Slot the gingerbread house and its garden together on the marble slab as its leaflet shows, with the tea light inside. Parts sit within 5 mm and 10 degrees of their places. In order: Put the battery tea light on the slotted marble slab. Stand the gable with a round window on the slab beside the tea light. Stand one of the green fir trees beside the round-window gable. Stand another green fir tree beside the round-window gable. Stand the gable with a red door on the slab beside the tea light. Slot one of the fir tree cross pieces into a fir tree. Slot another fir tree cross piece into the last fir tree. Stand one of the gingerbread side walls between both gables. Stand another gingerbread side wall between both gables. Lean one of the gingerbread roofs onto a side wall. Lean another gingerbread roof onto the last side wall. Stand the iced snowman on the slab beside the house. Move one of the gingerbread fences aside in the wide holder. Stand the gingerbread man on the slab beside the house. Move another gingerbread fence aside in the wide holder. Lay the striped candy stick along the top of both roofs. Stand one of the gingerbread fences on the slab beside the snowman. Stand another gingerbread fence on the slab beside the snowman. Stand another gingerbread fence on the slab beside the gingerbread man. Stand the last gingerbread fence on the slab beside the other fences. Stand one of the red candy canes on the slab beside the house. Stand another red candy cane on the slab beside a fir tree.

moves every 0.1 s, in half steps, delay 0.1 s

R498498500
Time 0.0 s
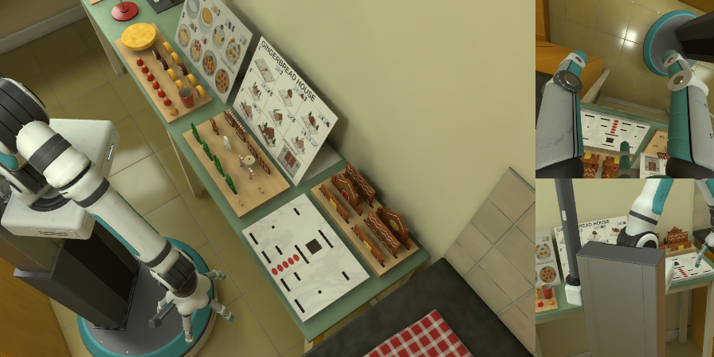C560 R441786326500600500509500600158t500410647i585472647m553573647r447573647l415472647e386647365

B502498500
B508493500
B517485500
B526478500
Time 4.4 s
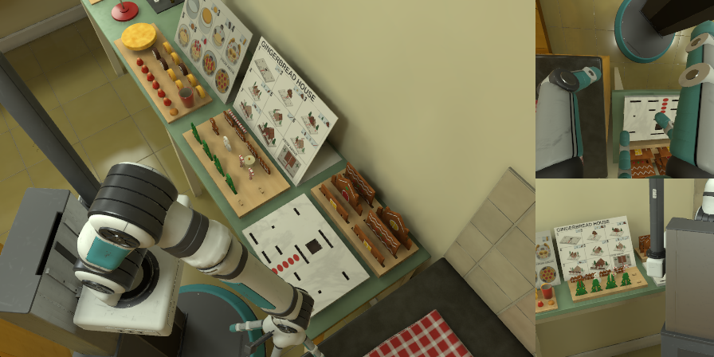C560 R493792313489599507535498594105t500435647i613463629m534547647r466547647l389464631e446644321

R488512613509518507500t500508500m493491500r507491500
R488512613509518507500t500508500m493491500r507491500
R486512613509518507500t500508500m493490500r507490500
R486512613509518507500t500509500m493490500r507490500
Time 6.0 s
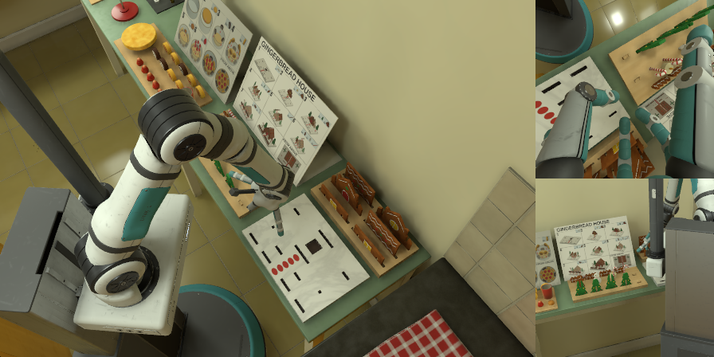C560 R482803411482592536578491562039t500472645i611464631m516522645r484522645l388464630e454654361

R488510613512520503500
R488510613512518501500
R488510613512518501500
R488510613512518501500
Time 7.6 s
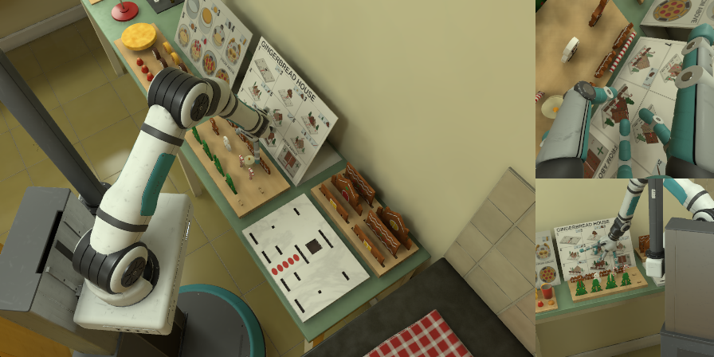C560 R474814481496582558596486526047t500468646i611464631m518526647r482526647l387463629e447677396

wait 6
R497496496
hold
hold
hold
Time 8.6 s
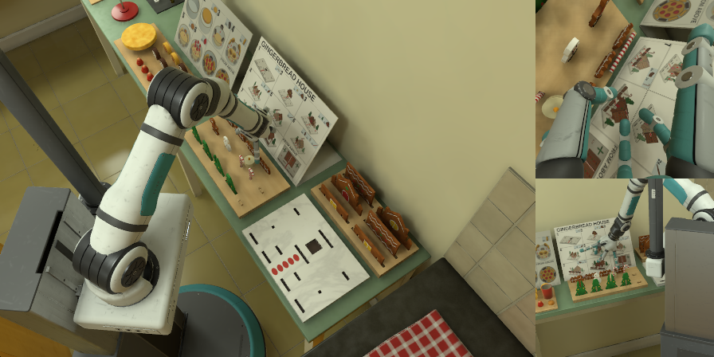C560 R474814480496582558596486526047t500468646i611464631m518526647r482526647l387463629e447677396

R498506498
R496514500
R496522500
R496526498
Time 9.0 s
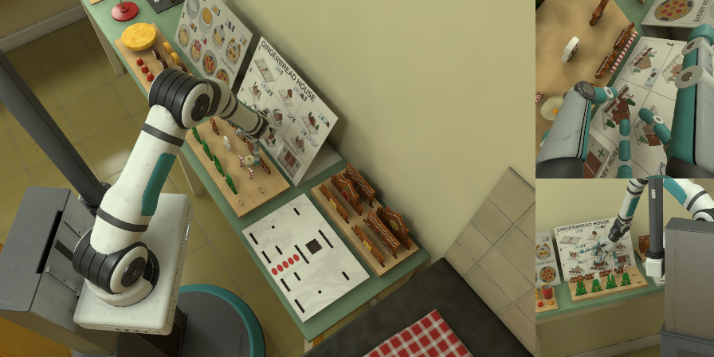C560 R474816481496582558595486526047t500468646i611464631m518526647r482526647l387463629e447678397

R492524499
R487520504
R481512510
R476502515
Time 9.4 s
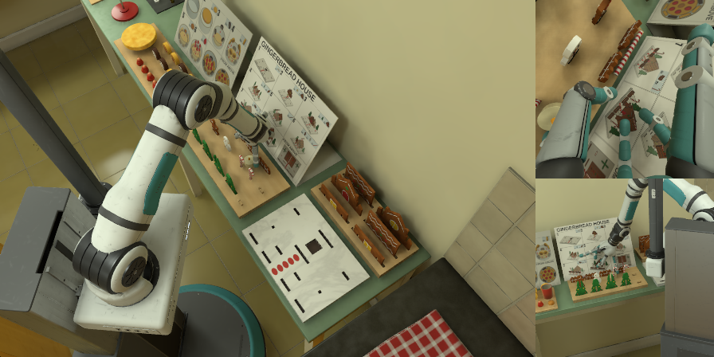C560 R472821481496582558596486526047t500468646i611464631m518526647r482526647l387463629e448682399

R474496517
R474498515
R474498515
R476498513
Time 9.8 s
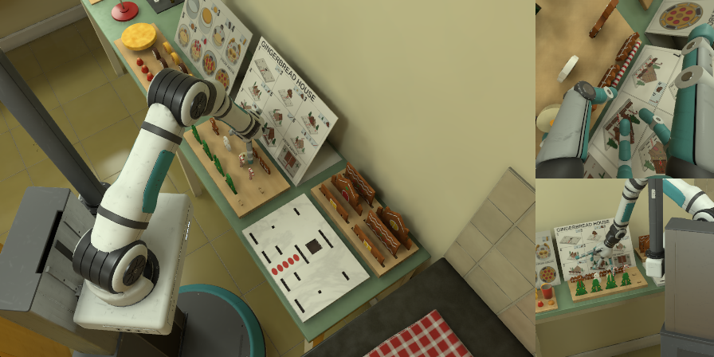C560 R467821485496582558595486526047t500468646i611464631m518526647r482526647l387463629e445683401

R483498508
R489498505
R498498502
R504498502
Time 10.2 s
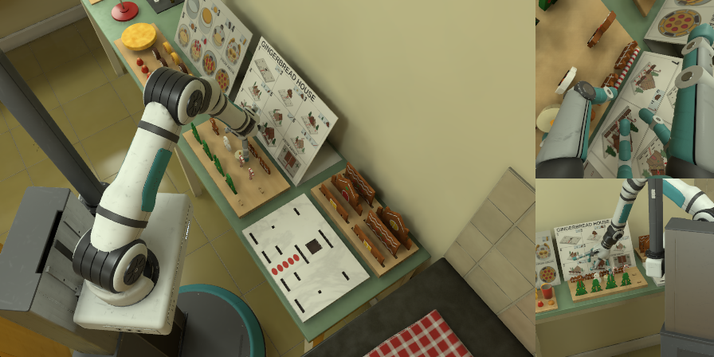C560 R464821488496582558596486526047t500468646i611464631m518526647r482526647l387463629e443683402

R509498507
R510498513
R506498517
R501498522
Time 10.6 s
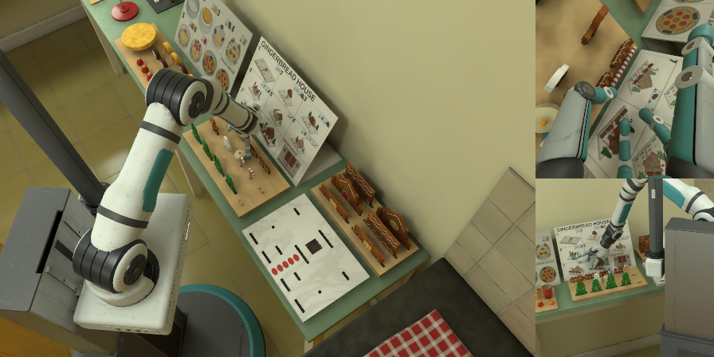C560 R466821490496582558595486526047t500468646i611464631m518526647r482526647l387463629e443685403

R495498522
R492498519
R490498513
R493496507
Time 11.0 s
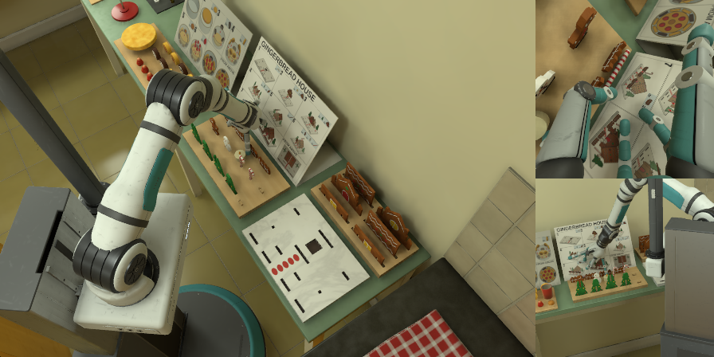C560 R465821495496582558595486526047t500468646i611464631m518526647r482526647l387463629e442687404

hold
hold
R498498498
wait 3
R495500495
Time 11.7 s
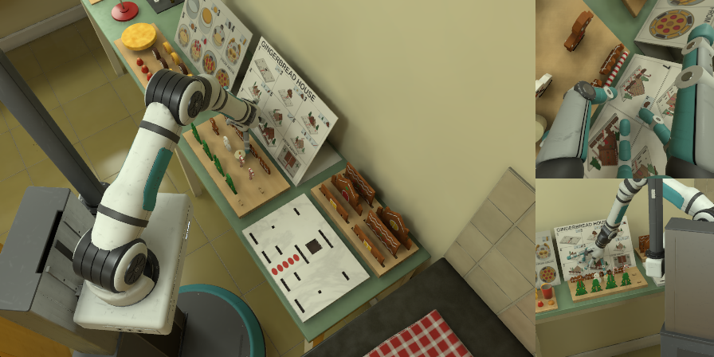C560 R465821496496582558595486526047t500468646i611464631m518526647r482526647l387463629e442687405

R491500493
R485500490
R480498485
R476498483
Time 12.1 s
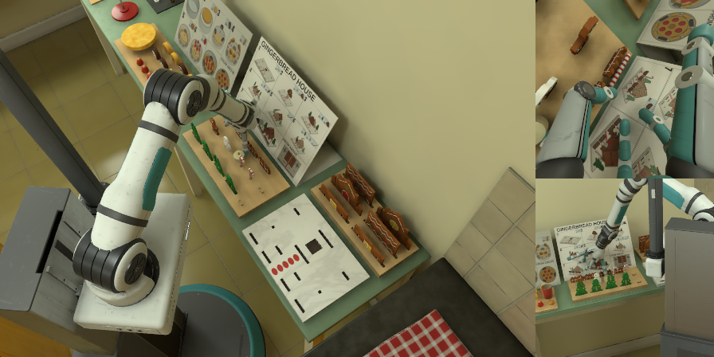C560 R463822495496582558595486526047t500468646i611464631m518526647r482526647l387463629e441687405

R476498481
R476498481
R478498483
R481498488
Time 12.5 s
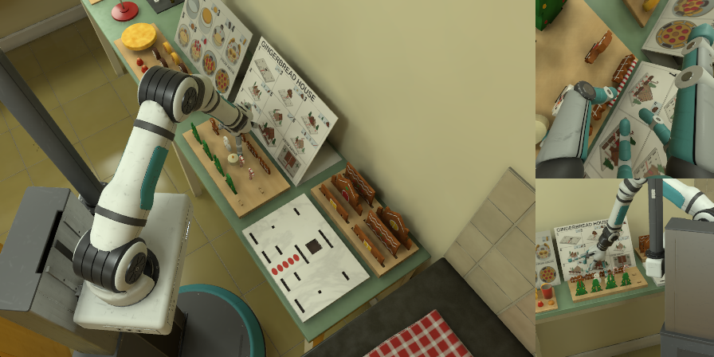C560 R458821491496582558596486526047t500468646i611464631m518526647r482526647l387463629e439684405

R489498493
R495492495
R499484496
R500478498
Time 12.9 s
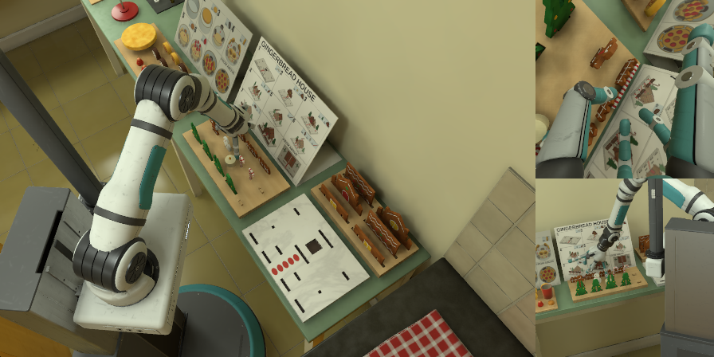C560 R456820490496582558595486526047t500468646i611464631m518526647r482526647l387463629e438683404

R502474498
R500466496500502502500
R497458490499502506500t500498500m501501500r499501500
R494454481494504513500t500497500m502502500r498502500
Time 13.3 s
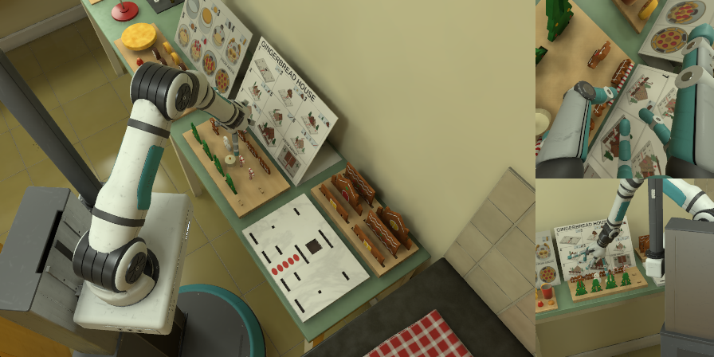C560 R457814490496582558596487525047t500468646i611464631m518526647r482526647l387463629e437679402

R493458471489506521500
R492476463483510524500t500499500
R491496459479512526500
R491504459475514523500
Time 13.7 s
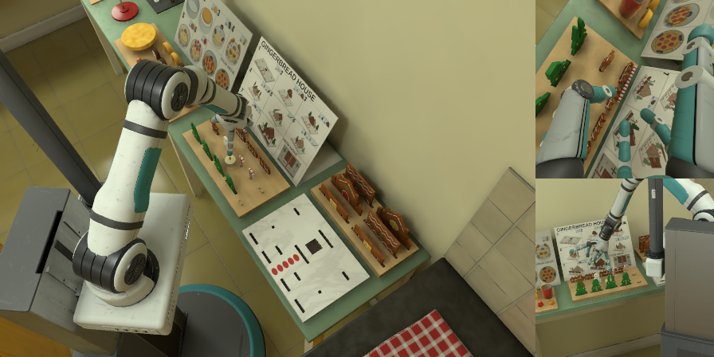C560 R455808484487585551598503520052t500466646i611464631m520528647r480527647l387463629e438672397

R491506457470516518500
R491508457466520514500
R489508456465522510500
R487508456463524504500
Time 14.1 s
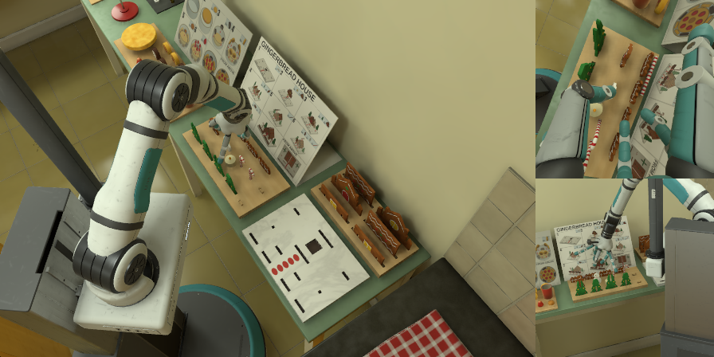C560 R453810474481592533598519505052t500466646i611464631m520528647r480528647l387463629e438671396

R487510456462528495500
R489516458463530489500
R489532462468530484500
R490548465474528481500
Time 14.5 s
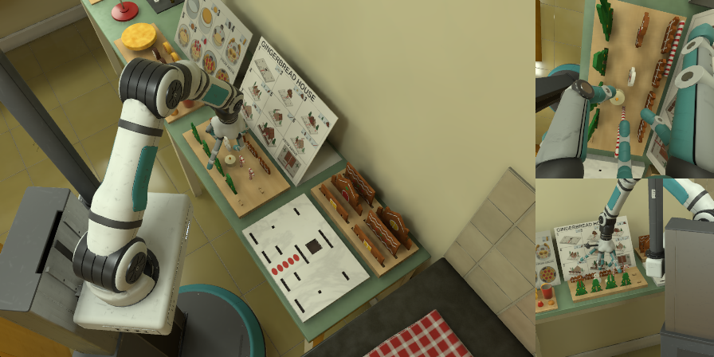C560 R451813465489599511597513480053t500466646i611464631m520528647r480528647l387463629e435671398

R491552475484522484500
R494546485491514489500
R497532492
R499518496
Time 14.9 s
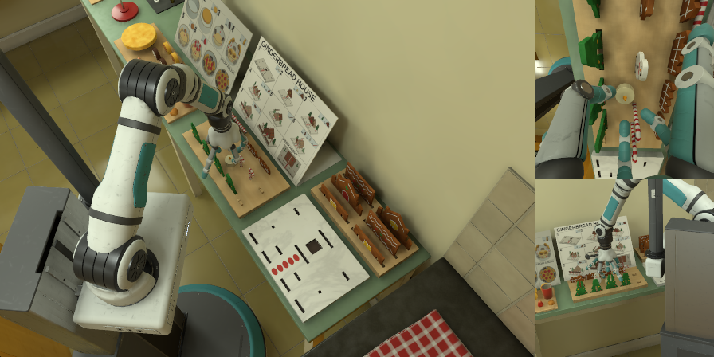C560 R450824460500600501594500466053t500466646i611464631m520528647r480528647l387463629e432677403

R500508496500500500500
hold
R500500498
hold
hold
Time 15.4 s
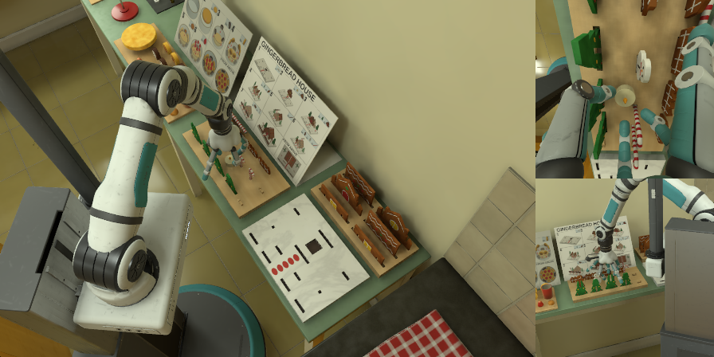C560 R450826460500600500594500466053t500466646i611464631m520528647r480528647l387463629e432679404

R498498498
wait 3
R500506498
R500516500
R500526500498500500500
R498530500t500501500m499498500r501498500
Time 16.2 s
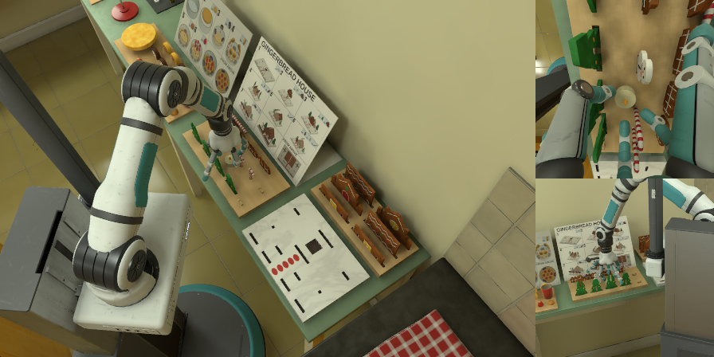C560 R450828460500600500594500466053t500466646i611464631m520528647r480528647l387463629e432680405

R498524500t500502499i501499499m499498499r501498499
R500514500t500505498i499500500m497496498r503496498l503501503
R500506498t500499500i501500498m499500500r501500500l501500500
Rt500502500i501500499m498498500r502498500l501500501
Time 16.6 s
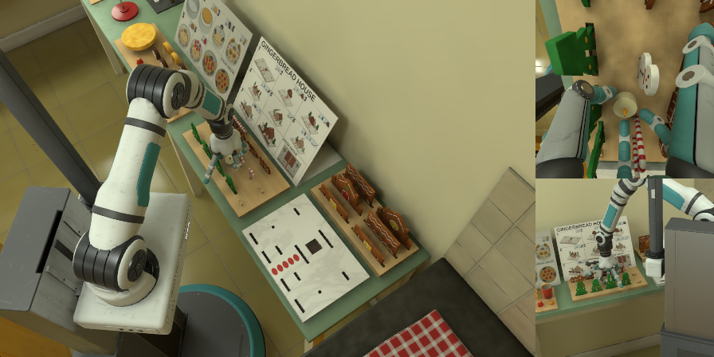C560 R450833461500600499594500466048t500468646i611464631m519526646r481525646l387464629e433685407

Rt500506498i497501503m497496498r503496498l504501503
Rt500499501i501499499m500500501r500500501l499500499
Rt500500501m499499501r501499501
Rt500501502m499499502r501499502
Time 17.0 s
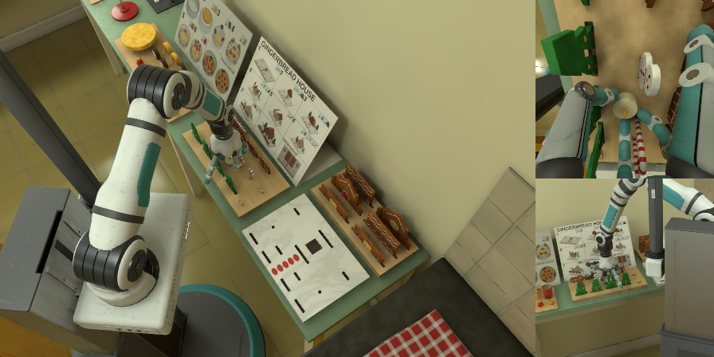C560 R450833461500600499594500466041t500471645i610464632m517523645r483523645l390464632e433685408

Rm498497500r502497500
Rt500504500m497496500r503496500
Rt500505500i501500500m497495500r503495500
Rt500505500m497496500r503496500
